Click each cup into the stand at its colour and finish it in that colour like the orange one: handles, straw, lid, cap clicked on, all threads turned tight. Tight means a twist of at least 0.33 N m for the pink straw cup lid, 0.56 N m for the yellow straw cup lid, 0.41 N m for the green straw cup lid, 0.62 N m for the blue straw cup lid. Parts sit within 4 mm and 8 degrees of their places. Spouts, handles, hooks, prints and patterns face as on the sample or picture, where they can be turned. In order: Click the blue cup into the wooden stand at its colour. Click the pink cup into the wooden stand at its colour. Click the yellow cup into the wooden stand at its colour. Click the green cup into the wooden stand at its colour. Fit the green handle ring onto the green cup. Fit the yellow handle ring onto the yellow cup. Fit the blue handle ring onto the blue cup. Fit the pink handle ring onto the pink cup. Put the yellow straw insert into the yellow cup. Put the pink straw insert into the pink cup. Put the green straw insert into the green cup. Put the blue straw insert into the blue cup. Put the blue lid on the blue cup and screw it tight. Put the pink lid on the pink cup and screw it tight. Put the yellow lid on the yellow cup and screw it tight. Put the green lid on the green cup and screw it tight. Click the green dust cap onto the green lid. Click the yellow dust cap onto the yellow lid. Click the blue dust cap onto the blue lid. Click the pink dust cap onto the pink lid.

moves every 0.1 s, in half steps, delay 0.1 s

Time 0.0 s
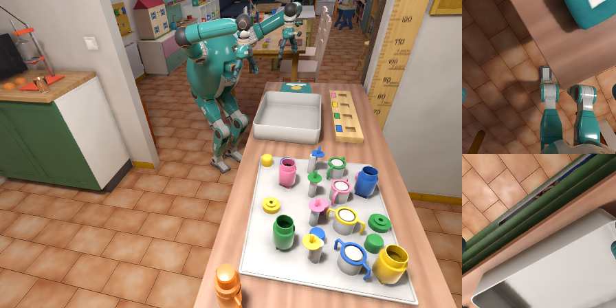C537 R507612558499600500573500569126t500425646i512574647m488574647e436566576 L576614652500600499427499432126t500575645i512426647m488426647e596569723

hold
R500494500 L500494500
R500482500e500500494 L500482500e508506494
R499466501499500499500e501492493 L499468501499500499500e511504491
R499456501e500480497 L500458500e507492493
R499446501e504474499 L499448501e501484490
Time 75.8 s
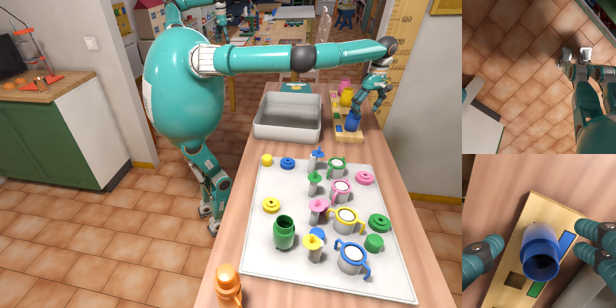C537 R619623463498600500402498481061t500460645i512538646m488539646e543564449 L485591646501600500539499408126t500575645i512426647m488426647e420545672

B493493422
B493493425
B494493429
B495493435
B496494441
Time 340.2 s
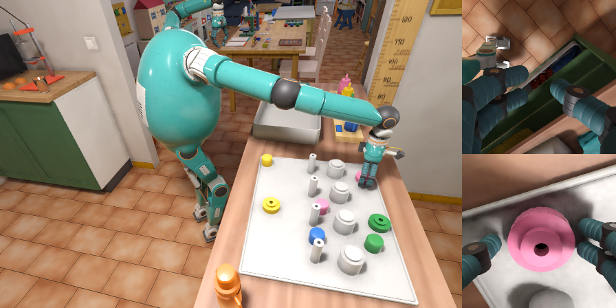C537 R605656414500600500456500410057t500463645i512537646m488537647e534580429 L475592641500600500585500552019t500519645i512483647m488483647e408555666

hold
Rt500510498i500493499m500493499
Rt500525493i500482496m500482496
R500498500t500538484i500472491m500471491
R500486500i500471491m500470490
R500470500t500538483i500468490m500467489
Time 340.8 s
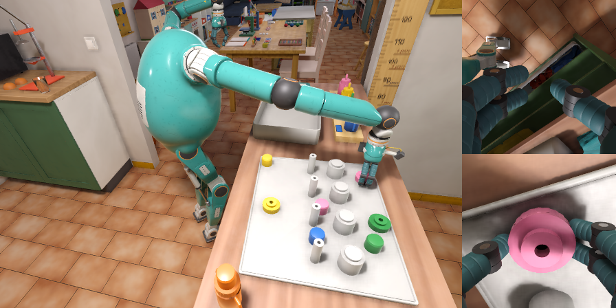C537 R605655414500600500456500410047t500469645i512533646m488534646e533579429 L475592641500600500585500552019t500519645i512483647m488483647e409555666

R500442500
R500418500t500537484
R500398500
R498392500
R498394500
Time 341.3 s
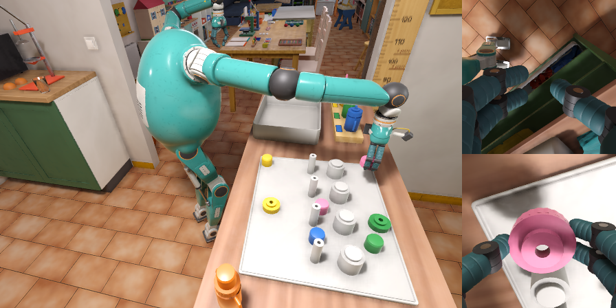C537 R605635414500600500456500410047t500469644i512533646m488533646e532571426 L475592641500600500585500552019t500519645i512483647m488483647e408555666

R498404500
R500428500
R500454500
R500480500
hold
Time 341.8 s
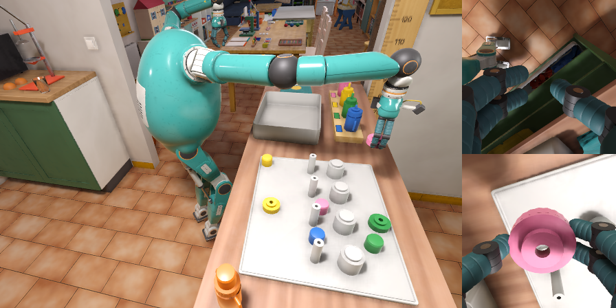C537 R605615414500600500456500410047t500469644i512533646m488533646e531562426 L475592641500600500585500552019t500519645i512483647m488483647e409555666

hold
R500500500
hold
B502502504
B508506515
B516512530
B524519545
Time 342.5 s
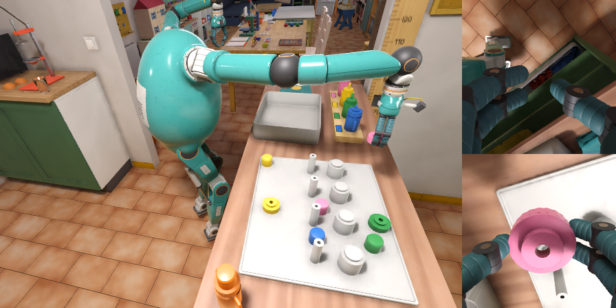C537 R607615418500600500458500409047t500469644i512533646m488533646e534562430 L474591642500600500584500554019t500519645i512483647m488483647e407555667

B530525557
B534529565
B535530569
B534529568
B532527564
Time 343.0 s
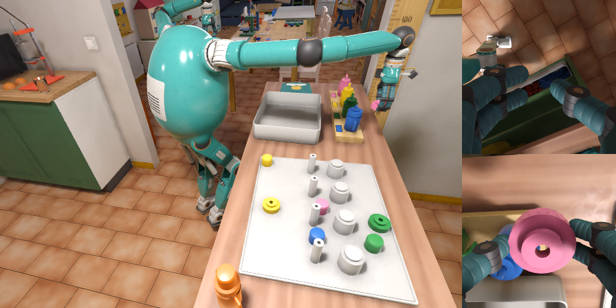C537 R635615478500600500479500402047t500469644i512533646m488533646e561562473 L456592668500600500571500571019t500519645i512483647m488483647e385555677

B528524555
B523519544
B515512529
B507505514
hold
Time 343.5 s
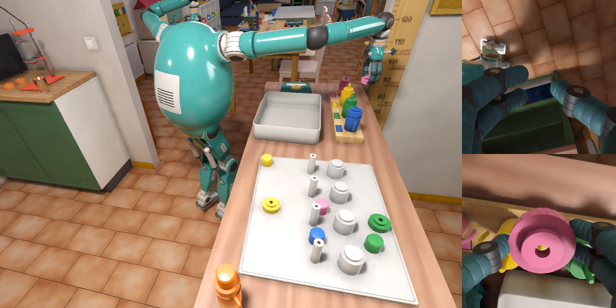C537 R648615535500600499498499400047t500469644i512533646m488533646e576562514 L436592687500600499556500583019t500519645i512483647m488483647e365555681

hold
hold
hold
hold
hold
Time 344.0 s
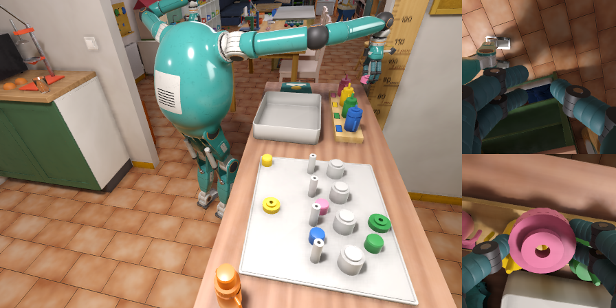C537 R648615535500600500498500400047t500469644i512533646m488533646e576562515 L436592686500600500556500583019t500519645i512483647m488483647e365555681

hold
hold
hold
R497498516500486500500
R494496534500468500500
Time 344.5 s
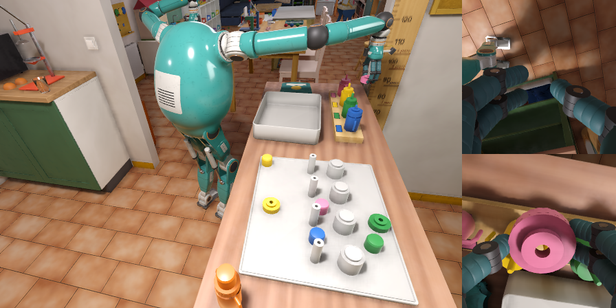C537 R648615535500600500499500400047t500469644i512533646m488533646e576562515 L436592686500600500556500583019t500519645i512483647m488483647e365555681

R489496555500444500500
R488498567500424500500
R487500569500414500500
R488500567500412500500
R487498563500410500500
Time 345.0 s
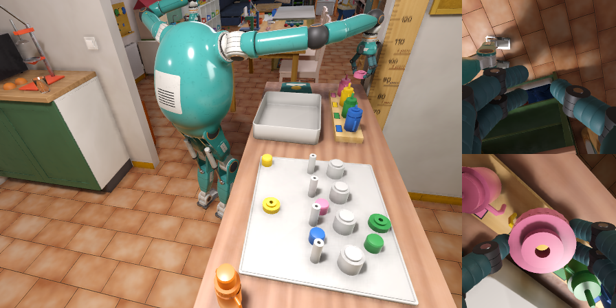C537 R645614551500600500559500419047t500469644i512533646m488533646e577562519 L436592686500600500556500583019t500519645i512483647m488483647e365555681

R487500563500410500500
R489504564500412500500
R488510565500414500500
R488518559500422500500
R492526548500436500500
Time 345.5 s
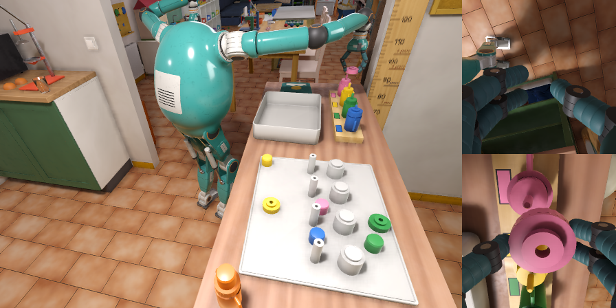C537 R642616570500600500600500495047t500469644i512533646m488533646e580565529 L436592686500600500556500583019t500519645i512483647m488483647e365555681

R495528530502460501500
R498524512502480501500
R499512502
R500504500
hold
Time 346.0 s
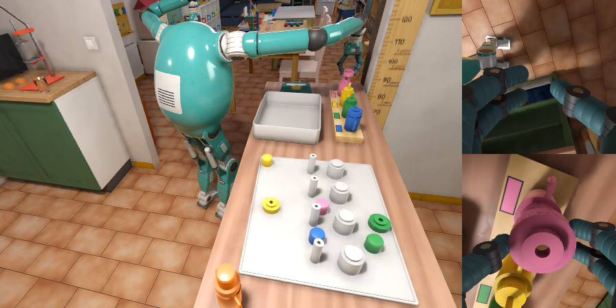C537 R641621574499600501599500516047t500469644i512533646m488533646e580567531 L436592686500600500556500583019t500519645i512483647m488483647e365555681

hold
R498502499
R494506498499500498500
R494508498
R496508499
R500508500
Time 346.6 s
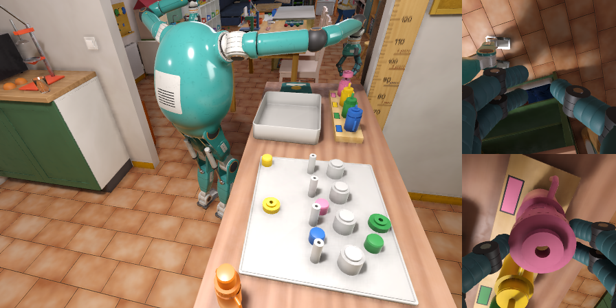C537 R640623574500600500599500515047t500469644i512533646m488533646e580568529 L436592686500600500556500583019t500519645i512483647m488483647e365555681

R501510498
R501512498
R500510500
R499510502
R500510500
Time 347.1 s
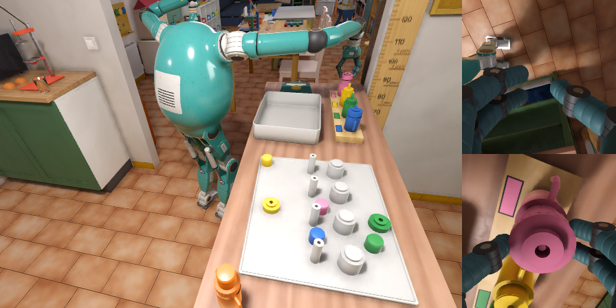C537 R640625574500600500599500515047t500469644i512533646m488533646e580569529 L436592686500600500556500583019t500519645i512483647m488483647e365555681

R500512500
R500512500
R500510500
R500510500
R500512500
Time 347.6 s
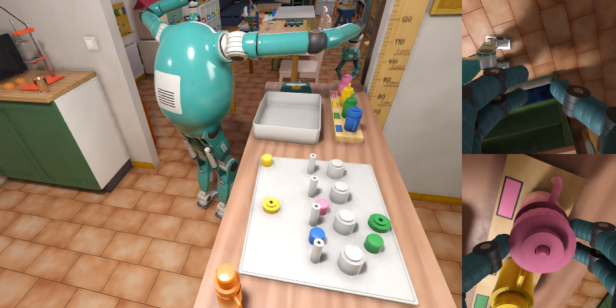C537 R640629574500600500599500515047t500469644i512533646m488533646e580570529 L436592686500600500556500583019t500519645i512483647m488483647e365555681

R500512500
R500508500
hold
R500500500
hold
hold
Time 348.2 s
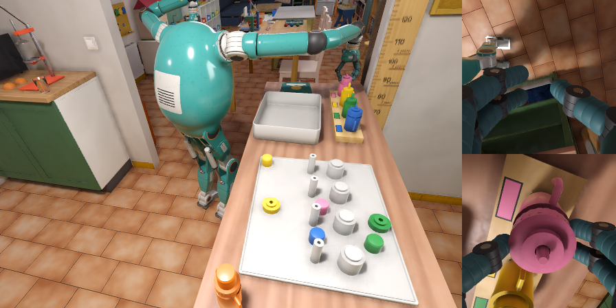C537 R640629574501600500599499515047t500469644i512533646m488533646e580571529 L436592686500600500556500583019t500519645i512483647m488483647e365555681

hold
hold
hold
R501502498500514500500
R501504498500548500500
R500504500500578500500
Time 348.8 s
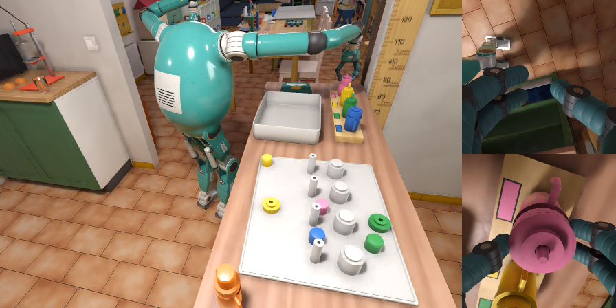C537 R640629574501600500600499507047t500469644i512533646m488533646e580571529 L436592686500600500556500583019t500519645i512483647m488483647e365555681

R500504500500588500500
R501506498502590501500
R501506498502592501500
R499506498500592500500
R499504498499590502500
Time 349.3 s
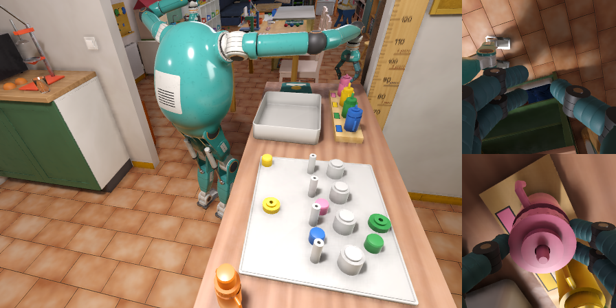C537 R640630574502600500566499425047t500469644i512533646m488533646e580571529 L436592686500600500556500583019t500519645i512483647m488483647e365555681

R499506498501590502500
R499506498502590501500
R497506497502590501500
R497504497501592502500
R497504497501592502500
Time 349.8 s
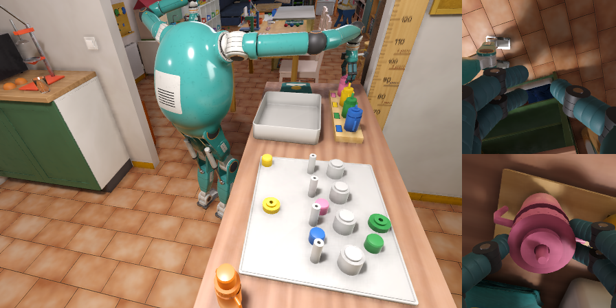C537 R641630574502600500497500400047t500469645i512532646m488533646e580571529 L436592686500600500556500583019t500519645i512483647m488483647e365555681

R496506499502590501500
R496506499502590501500
R496504499501590502500
R496506499502592501500
R496506499502590501500
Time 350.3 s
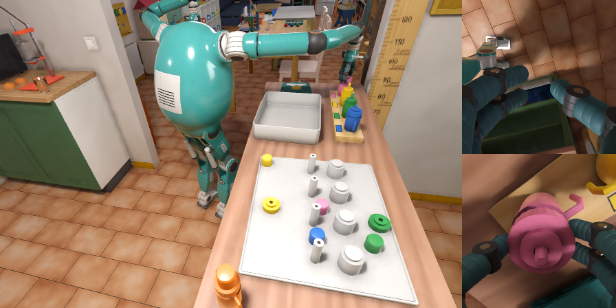C537 R641630574501600499418501443047t500468645i512532646m488533646e580571530 L436592686500600500556500583019t500519645i512483647m488483647e365555681

R496504501504590501500
R496504501504590501500
R496504501502590501500
R496504501502590501500
R496504501502590501500
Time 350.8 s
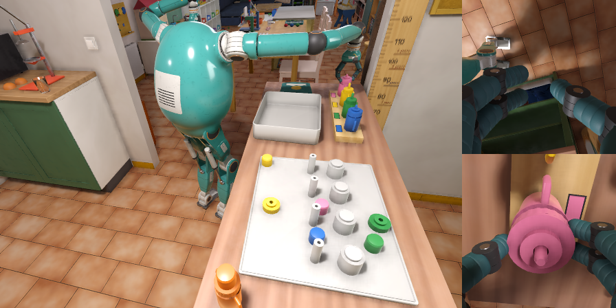C537 R641630573501600500401501516047t500468645i512532646m488533646e580571530 L436592686500600500556500583019t500519645i512483647m488483647e365555681

R498504501502590501500
R497504503500590500500
R497504503500590500500
R498504501502590501500
R498504501502592499500
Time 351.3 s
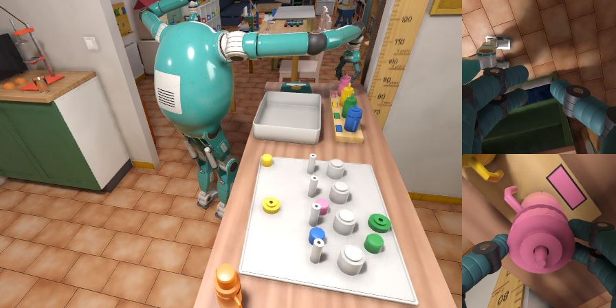C537 R641630573500600500453500588047t500468645i512532646m488533646e580571529 L436592686500600500556500583019t500519645i512483647m488483647e365555681

R498506501501590498500
R498504501502590501500
R499504502502590501500
R499506502502592501500
R499506502502582501500
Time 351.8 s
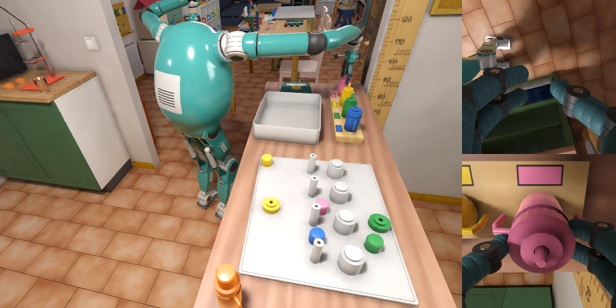C537 R640630573501600500536500593047t500469645i512532646m488533646e580571529 L436592686500600500556500583019t500519645i512483647m488483647e365555681

R499504502502548501500
R500504500500518500500
hold
hold
R500502500500496500500t500527491i500477494m500477494
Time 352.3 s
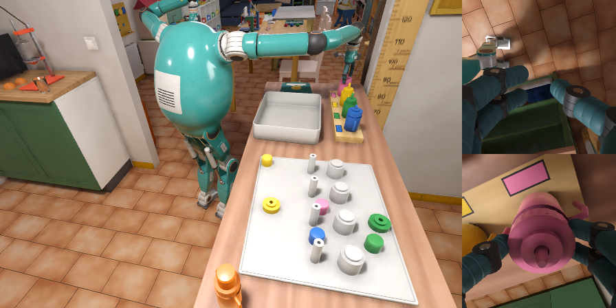C537 R640630573501600500555500583047t500469645i512532646m488533646e580571529 L436592686500600500556500583019t500519645i512483647m488483647e365555681

R500500500500492500500t500508498i500493499m500493499
R500500500500490500500t500499500i500501500m500501500
R500500500500482500500t500498500i500502500m500502500
R500500500500448500500t500497500i500503500m500503500
R500502500500412500500t500496500i500504500m500504500
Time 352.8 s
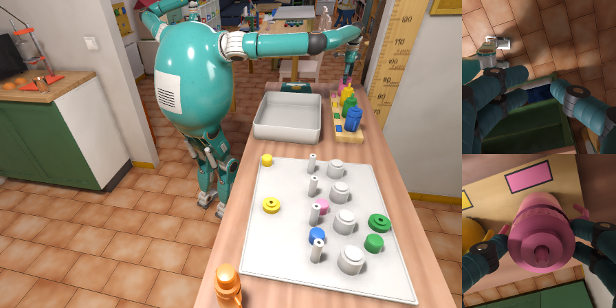C537 R640630573501600500536500593053t500465645i512535646m488536646e580571529 L436592686500600500556500583019t500519645i512483647m488483647e365555681

R502502501498394499500t500493500i500506500m500507500
R502500501498390499500t500494501m500505500
R502500501498392499500i500503500m500502500
R500500500498392499500 L500500500
R499500502498390499500
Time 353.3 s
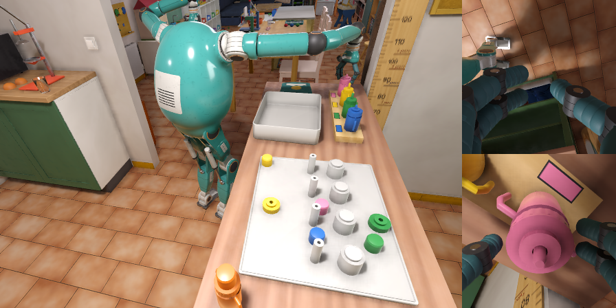C537 R640630573501600500449501586065t500459645i512540646m488541646e580571529 L436592686500600500556500583019t500519645i512483647m488483647e365555681

R502500501500390500500
R502500501500392500500
R499500502498392499500
R499500502498390499500
R499500502498390499500
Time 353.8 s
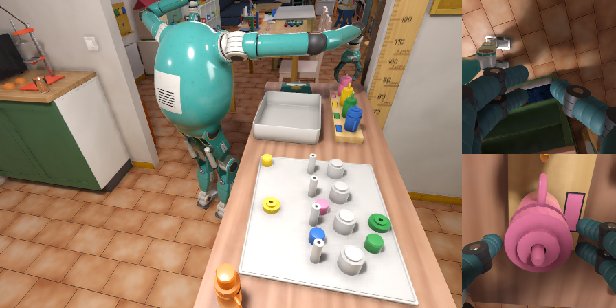C537 R640630574501600500400501501065t500458646i512540646m488541646e580571529 L436591686500600500556500583019t500519645i512483647m488483647e365555681

R500500500498392499500
R500500500498392499500
R500500500498392499500
R500502500498390499500
R498502499498390499500
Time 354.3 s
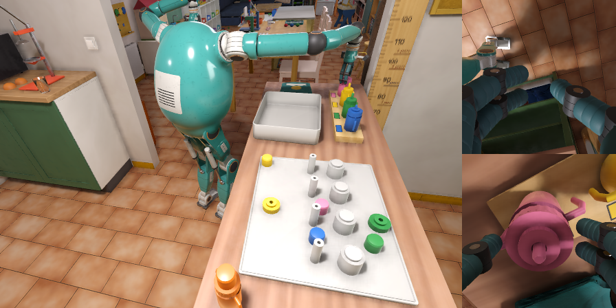C537 R640630574501600500448500415065t500458646i512540646m488541646e580571529 L436591686500600500556500583019t500519645i512483647m488483647e365555681

R498500499500392500500
R500500500500392500500
R500500500498390499500
R498500501498390499500
R498500499498392499500
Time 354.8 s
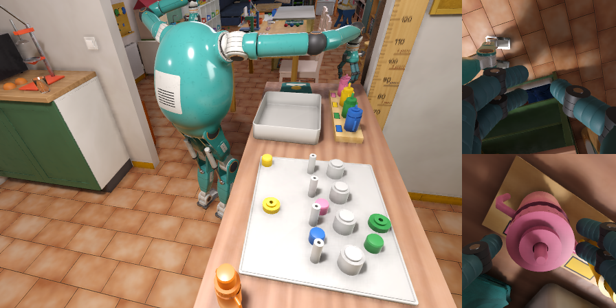C537 R640630574501600500546499411065t500458646i512540646m488541646e580571529 L436592686500600500556500583019t500519645i512483647m488483647e365555681

R501500498498392499500
R501500498498398499500
R500500500500436500500
R500502500500478500500
hold
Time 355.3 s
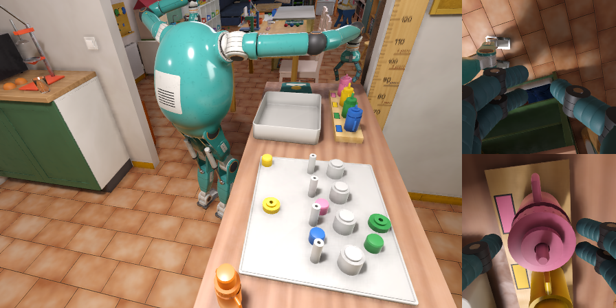C537 R640630574501600500596499471065t500458646i512540646m488541646e580571529 L436592686500600500556500583019t500519645i512483647m488483647e365555681

hold
Rt500504500i500496500m500496500
R500500500500502500500t500512500i500488500m500488500
R500500500500506500500t500512500m500488500
R500500500500510500500t500504500i500498500m500497500
R498500501500516500500t500508498i500493499m500494499
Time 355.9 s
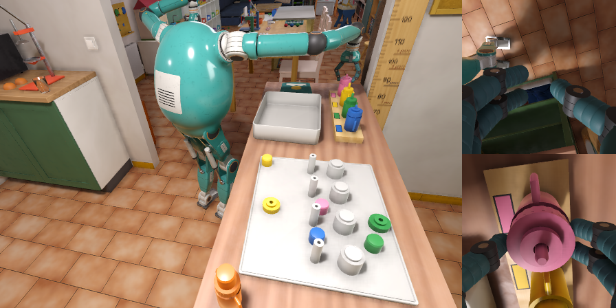C537 R640630574501600500595499468050t500466646i512534647m488533647e580571529 L436592686500600500556500583019t500519645i512483647m488483647e365555681

R498502501502544501500t500524492i500482495m500483495
R500504500502572501500t500536485i500470491m500471491
R500506500502586501500t500535485i500469491m500471491
R500506500502588501500t500538483i500467489m500468490
R502506501501588502500
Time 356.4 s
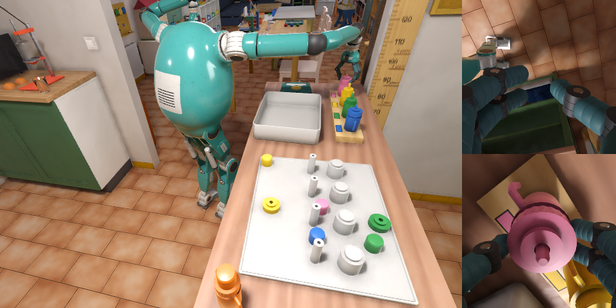C537 R640631574501600500563499423047t500469645i512533646m488532646e580572528 L436591686500600500556500583019t500519645i512483647m488483647e365555681

R502508501501590502500
R500506500502590501500t500537484i500467490
R501506498502588501500
R501506498501588502500
R501506498502590501500
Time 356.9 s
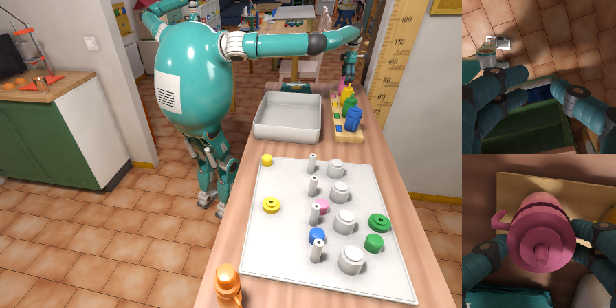C537 R640631574501600500477500403047t500469645i512533646m488532646e580572530 L436592686500600500556500583019t500519645i512483647m488483647e365555681

R501506498502590501500
R499506498502588501500
R499506498502588501500
R499506498502588501500
R499506498502588501500
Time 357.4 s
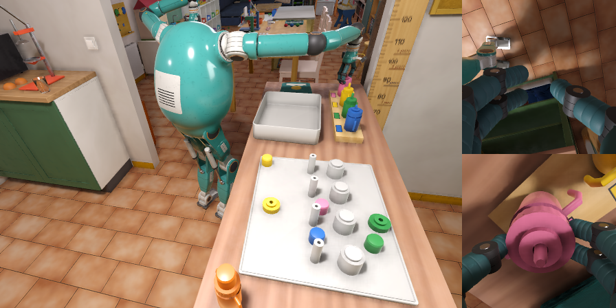C537 R641631574501600499417500445047t500468645i512532646m488531646e580572530 L436592686500600500556500583019t500519645i512483647m488483647e365555681

R499504498502590499500
R499506498502590499500
R497506497502588501500t500538483i500469490m500471491
R497504497500588500500
R497506497500588500500
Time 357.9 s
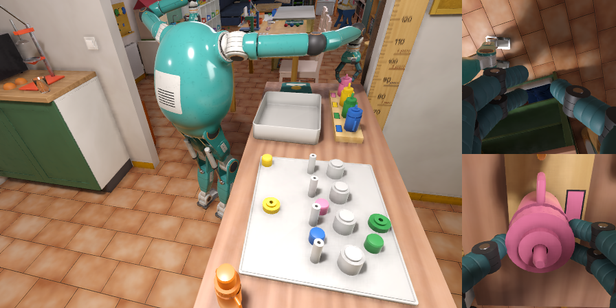C537 R641631574500600500403500525047t500468645i512532646m488531646e580572530 L436592686500600500556500583019t500519645i512483647m488483647e365555681

R497506497500590500500
R497504497500590500500
R496506499500574500500
R496506499500550500500
R496506499500534500500
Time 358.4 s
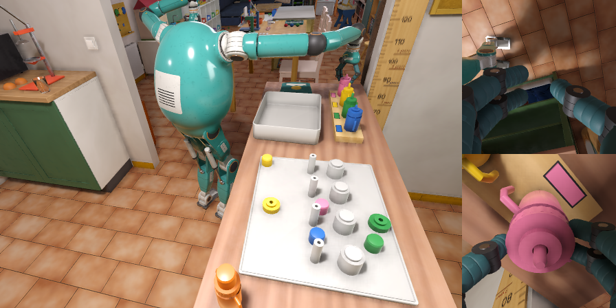C537 R641631574501600501447500585047t500468645i512532646m488531646e580572529 L436592686500600500556500583019t500519645i512483647m488483647e365555681

R496506499498528499500
R496506499498526499500
R496506499500526500500
R496506499500528500500
R496504501499528502500
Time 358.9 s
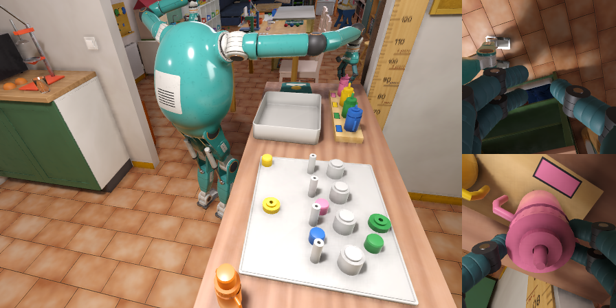C537 R641631573501600501471500596047t500468645i512532646m488531646e580572529 L436592686500600500556500583019t500519645i512483647m488483647e365555681

R496506501499526502500
R496506501500526500500
R496506501498528499500
R496504501498528501500
R496506501499528502500
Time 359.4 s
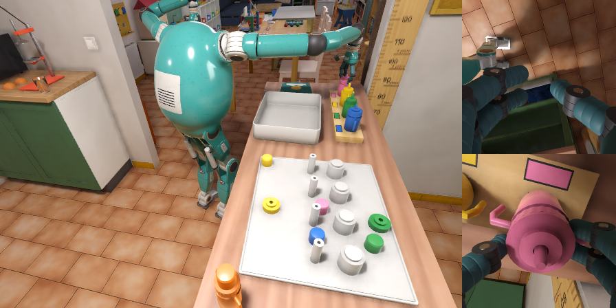C537 R641631573501600500499500600047t500468645i512532646m488531646e580572529 L436592686500600500556500583019t500519645i512483647m488483647e365555681

R496506501500528500500
R496506501500524500500
R500500500500490500500
hold
hold
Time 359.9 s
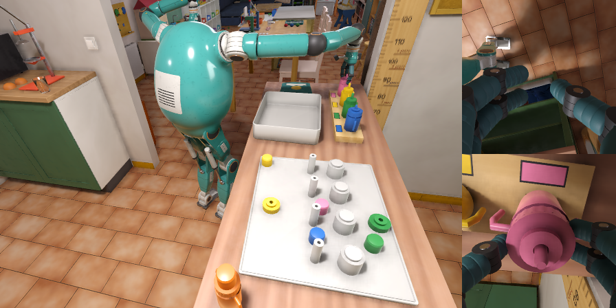C537 R641631573501600501505499600047t500468645i512532646m488531646e580572529 L436592686500600500556500583019t500519645i512483647m488483647e365555681

hold
hold
R499500502500502500500t500520494i500483496m500484496
R500500500500504500500t500499500i500499500m500499500
Rt500499500i500501500m500501500
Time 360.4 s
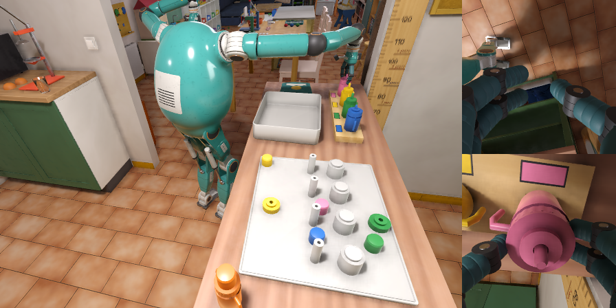C537 R641631573501600501507499600048t500467645i512533646m488532646e580572529 L436591686500600500556500583019t500519645i512483647m488483647e365555681

Rt500498500i500503500m500503500
Rt500498500i500504500m500504500
Rt500493500i500508500m500508500
Rt500492500m500508500
Ri500504500m500505500
hold
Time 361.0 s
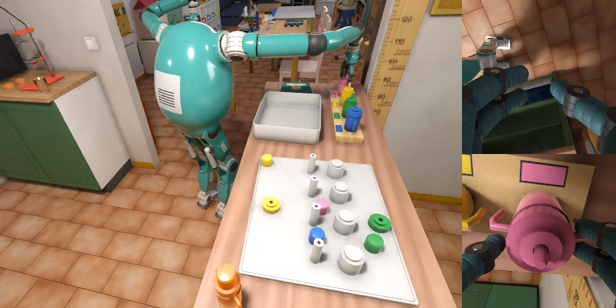C537 R641631573501600501507499600065t500459645i512541646m488540646e580572529 L436591686500600500556500583019t500519645i512483647m488483647e365555681

R500498500t500498500i500502500m500502500
R500488500
R499472502
R499448502
R498432499
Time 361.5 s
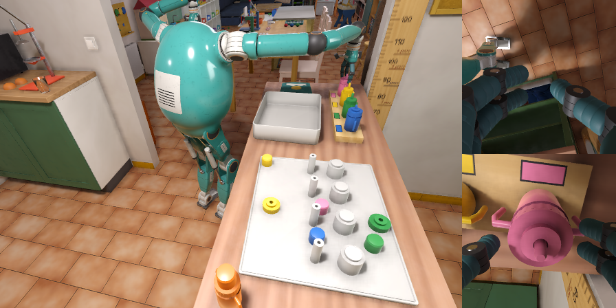C537 R641627574501600501507499600069t500456645i512543646m488542646e580570529 L436591686500600500556500583019t500519645i512483647m488483647e365555681

R498440499
R501460498
R502480499499502502500
R500494500
hold
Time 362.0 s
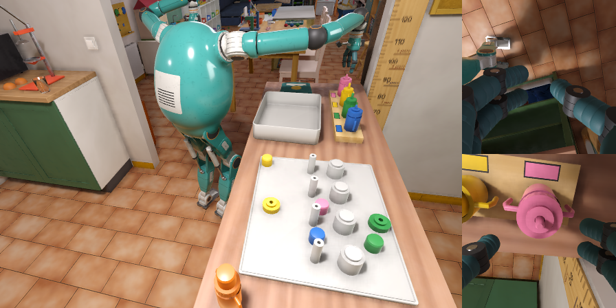C537 R641615573501600501508499600069t500456645i512543646m488542646e580566530 L436592686500600500556500583019t500519645i512483647m488483647e365555681

hold
B500500499
B496497492
B488491479
B479485463
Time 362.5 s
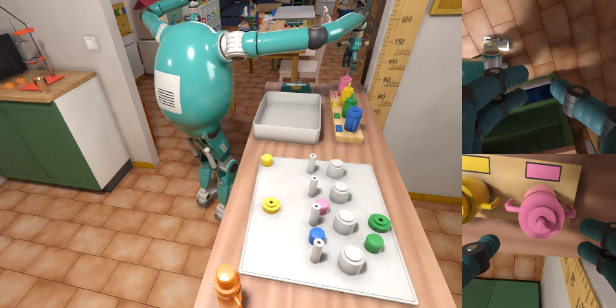C537 R641615570501600500510500600069t500456645i512543646m488542646e579566524 L438592686500600499557501582019t500519645i512483647m488483647e368555681

B472479449
B466475439
B462473433
B460473430
B461473430
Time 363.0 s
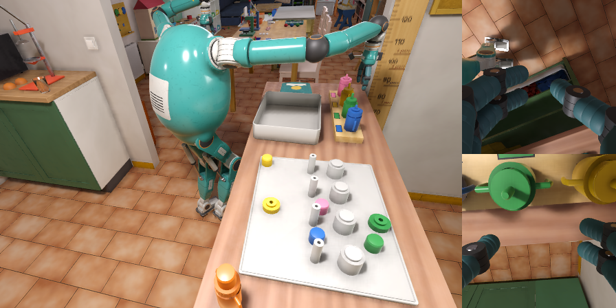C537 R634616506501600500531499595069t500456645i512543646m488542646e562566472 L461592663500600499573501568019t500519645i512483647m488483647e393555674

B463475433
B467477441
B473481452
B481486465
B489492479
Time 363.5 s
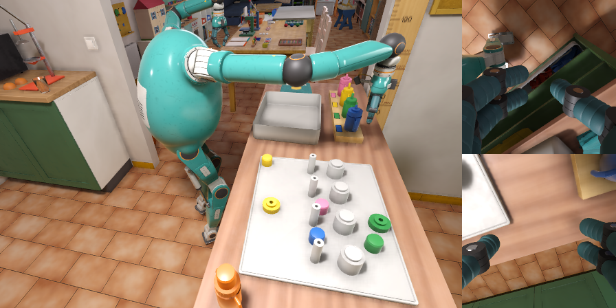C537 R614615448501600501550499587069t500456645i512543646m488542646e540566435 L477591638500600500586500551019t500519645i512483647m488483647e411555664

B496497491
B498496493
B496490485
B493484474
R500502490500500500500 B489478464
